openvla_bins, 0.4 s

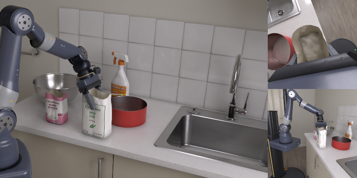R -156 64 1598, 37 92 12, -43 28 -86, 76. Camera 762, 6 -94 -34

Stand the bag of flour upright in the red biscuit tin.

130 106 120 128 127 128 157
